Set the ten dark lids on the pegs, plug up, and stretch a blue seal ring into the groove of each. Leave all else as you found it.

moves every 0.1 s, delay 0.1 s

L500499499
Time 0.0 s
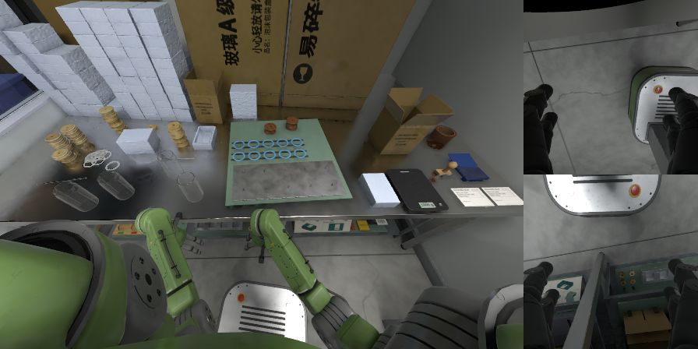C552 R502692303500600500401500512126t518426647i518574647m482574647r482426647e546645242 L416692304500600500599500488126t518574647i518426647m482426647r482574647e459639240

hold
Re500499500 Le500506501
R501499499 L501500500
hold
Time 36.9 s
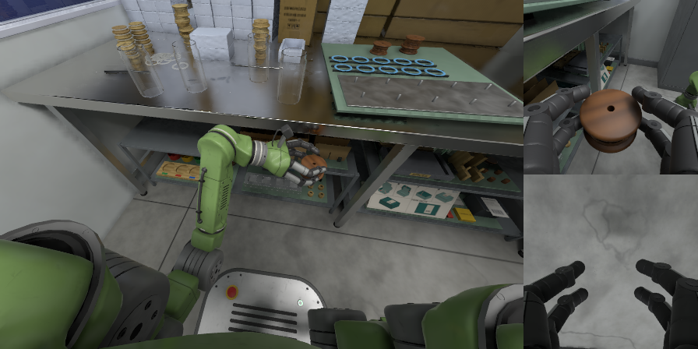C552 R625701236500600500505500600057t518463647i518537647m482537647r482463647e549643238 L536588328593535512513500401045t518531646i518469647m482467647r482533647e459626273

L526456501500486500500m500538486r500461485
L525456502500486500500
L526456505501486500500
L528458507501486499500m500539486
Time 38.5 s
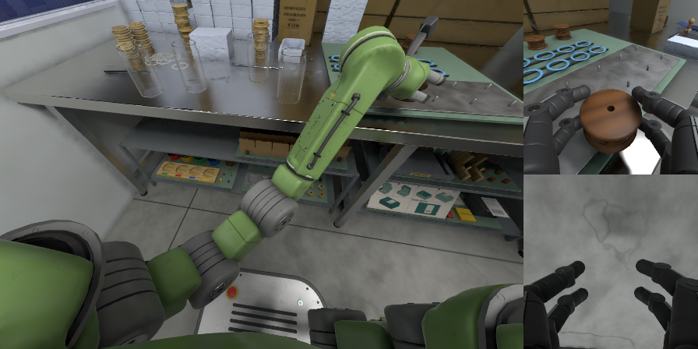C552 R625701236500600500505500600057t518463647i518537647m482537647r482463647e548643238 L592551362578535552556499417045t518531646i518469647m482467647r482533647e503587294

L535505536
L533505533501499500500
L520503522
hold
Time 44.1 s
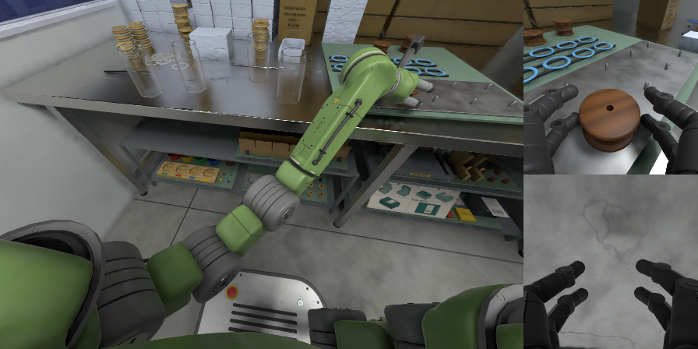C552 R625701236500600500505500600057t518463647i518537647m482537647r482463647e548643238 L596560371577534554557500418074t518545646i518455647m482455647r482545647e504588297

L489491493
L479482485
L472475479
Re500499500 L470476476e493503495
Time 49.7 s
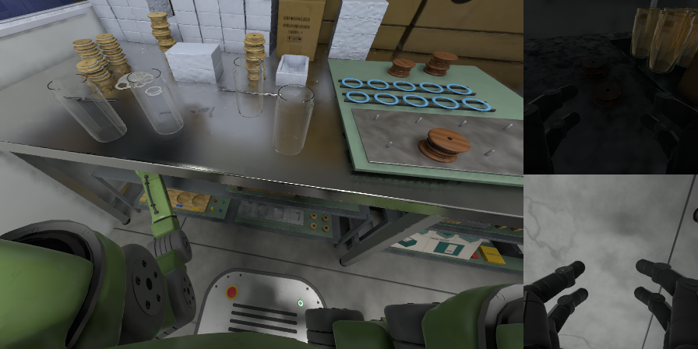C552 R625701235500600499505501600057t518463647i518537647m482537647r482463647e548642235 L431642399550534579585499447074t518546646i518455647m482455647r482545647e434632280

hold
hold
hold
hold
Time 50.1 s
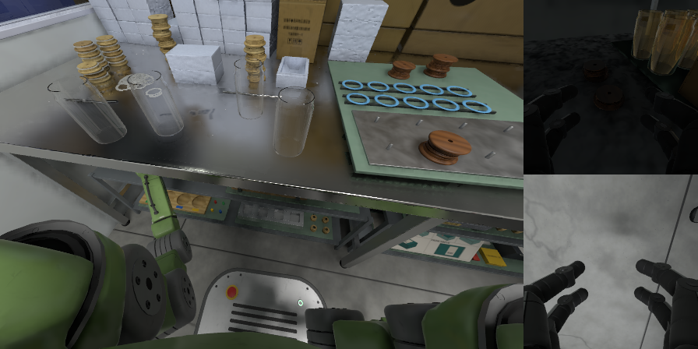C552 R625701236500600500505500600057t518463647i518537647m482537647r482463647e549642238 L431641400550534580585500447074t518546646i518455647m482455647r482545647e435632283

hold
hold
L501501501
L506509511
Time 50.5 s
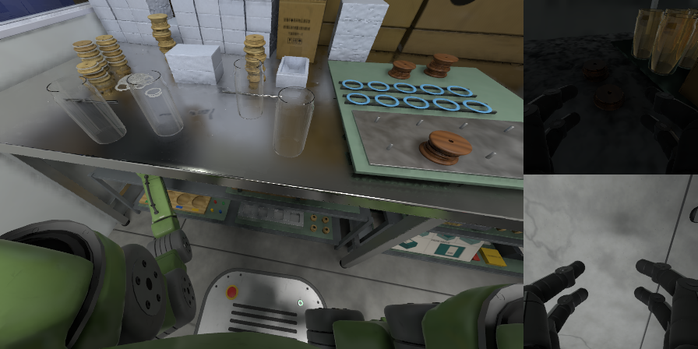C552 R625701236500600500505500600057t518463647i518537647m482537647r482463647e549642238 L431642400550534580585500447074t518546646i518455647m482455647r482545647e435632283

L512517521
L515520526
L515518526500500501500
L514513523
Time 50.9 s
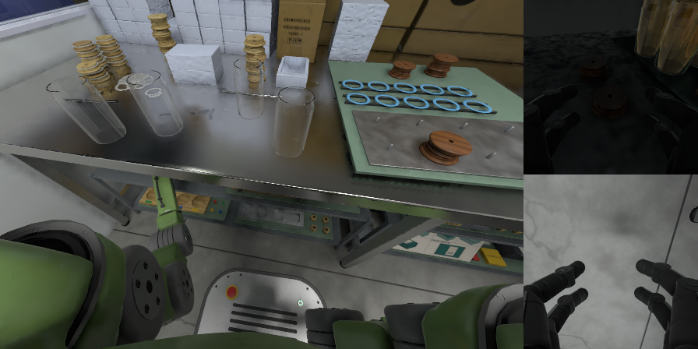C552 R625701236500600500505500600057t518463647i518537647m482537647r482463647e549642237 L435649409551534579584499446074t518546646i518455647m482455647r482545647e435631287

L513509520
L512506518
L511504517
L508501511
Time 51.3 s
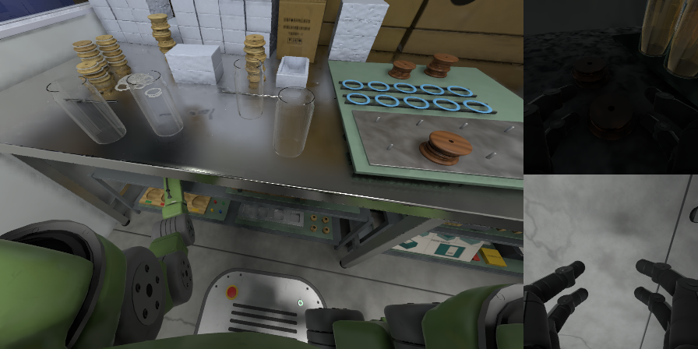C552 R625701236500600500505500600057t518463647i518537647m482537647r482463647e549642237 L441652417550534579584500446074t518546646i518455647m482455647r482545647e435629294

hold
hold
Lt500497500i500503500m500503500r500497500
Lt500491500i500508500m500508500r500492500
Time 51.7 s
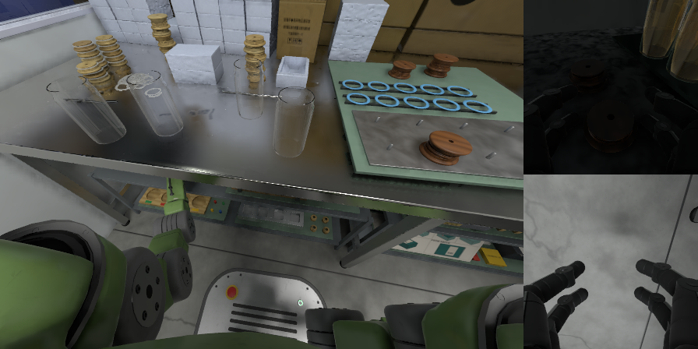C552 R625701236500600500505500600057t518463647i518537647m482537647r482463647e549642238 L442653419550534579584500447074t518546646i518455647m482455647r482545647e436628297

Lt500488500i500512500m500512500r500488500
Lt500489500i500512500m500512500r500488500
Lt500497500i500505500m500505500r500495500
Lt500496499i500508498m500509498r500491498
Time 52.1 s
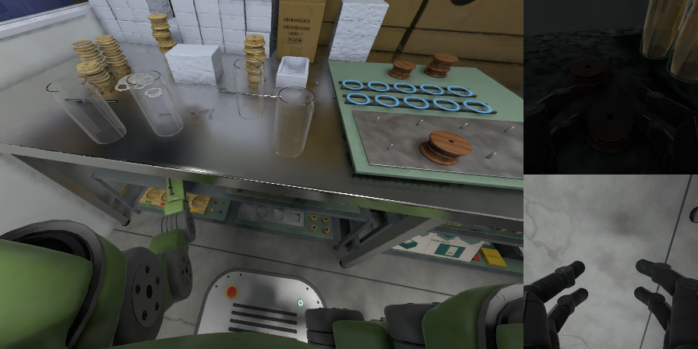C552 R625701236500600500505500600057t518463647i518537647m482537647r482463647e549642238 L442653419550534580585500447050t518533647i518466647m482464647r482535647e436628297

Lt500492498i500513497m500515497r500485497
L500500500i500513497m500516497r500484497
Li500508498m500515497r500485497
Lt500504501i500492502m500504500r500497500
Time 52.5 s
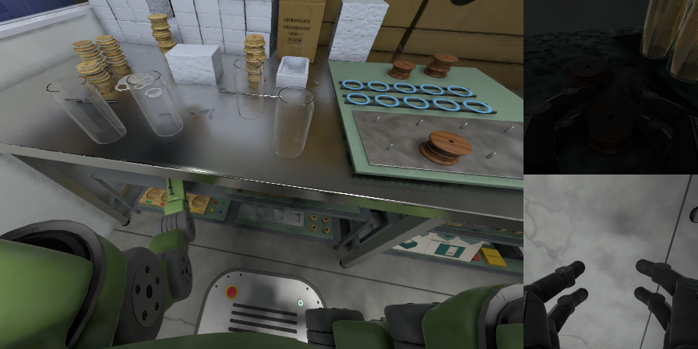C552 R625701236500600500505500600057t518463647i518537647m482537647r482463647e549642238 L442653419550534579585500447031t518526645i518478644m482466646r482534646e436628297

Lt500505502r500496500
Lm500505500r500495500
Lt500502501m500506500r500494500
Lm500507500r500493500
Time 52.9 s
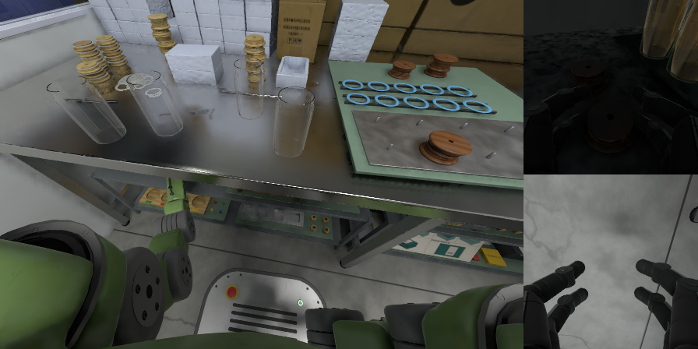C552 R625701236500600500505500600057t518463647i518537647m482537647r482463647e549642238 L442653419550534580585500447045t518531647i518470646m482465647r482535647e436628297

Lm500508500
Lm500508499r500492499
Lm500509499r500491499
Lm500510498
Lr500490498
L500499499m500511498r500489498
L500489499
L499479496m500512497r500488498
L498476485
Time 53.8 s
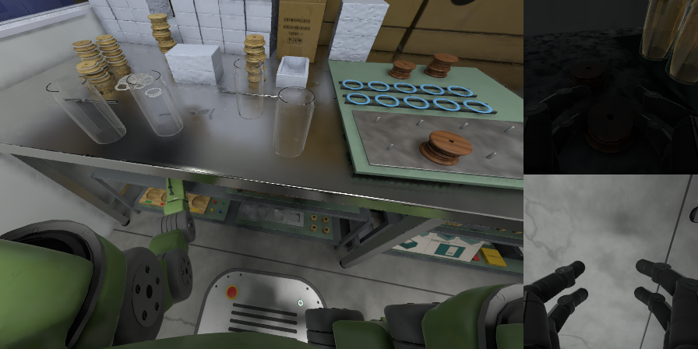C552 R625701236500600500505500600057t518463647i518537647m482537647r482463647e549642237 L442650419550534579585500447045t518531647i518469646m482466647r482534647e436627296

L496483472m500513497r500487498
L495490462r500486497
L495494460m500514497
L497497473r500485497
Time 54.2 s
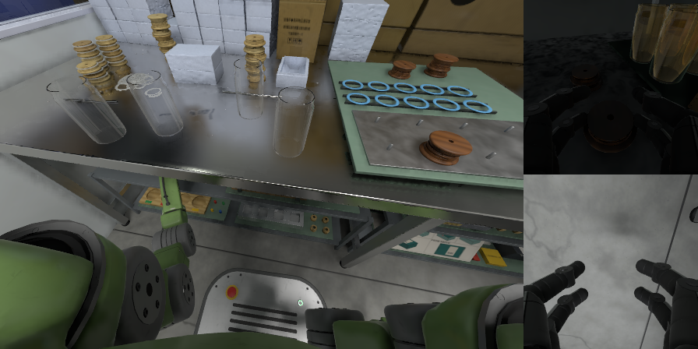C552 R625701236500600500505500600057t518463647i518537647m482537647r482463647e549642238 L440644407550535580585500447045t518531647i518469646m482466647r482534647e437631288

L499498489m500515497r500485497
Lr500484497
Lm500516497
Lr500483497
Lm500517496r500483496 B499500500
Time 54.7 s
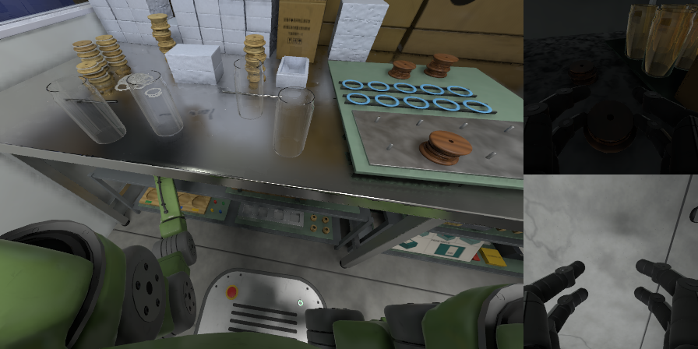C552 R625701236500600500505500600057t518463647i518537647m482537647r482463647e549642238 L440644402550534579585500447045t518531647i518469646m482466647r482534647e438633282

Lm500518496r500482496 B492500500
B480500500
Lm500519496r500481495 B466501500
B454501500
